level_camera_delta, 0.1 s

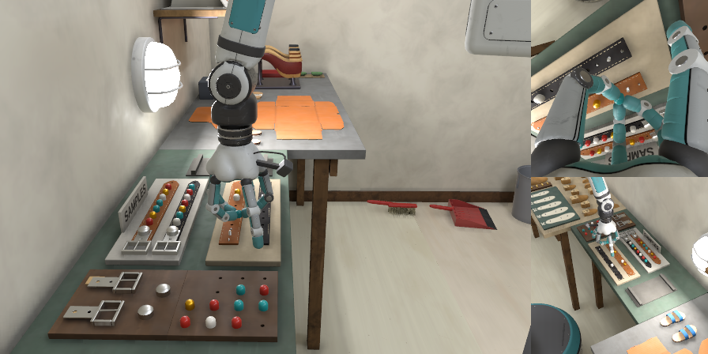R -54 398 730, 0 100 -1, -100 0 -10, 9, tips 0 -13 132, 90 -29 145, 7 10 132, -8 10 132, -92 -30 144. Base. Camera 437, 0 40 92, 100 1 0

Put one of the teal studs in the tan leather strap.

R495500552501508499491t500505496i500500500m498497497r502497498l502500501 B500500500
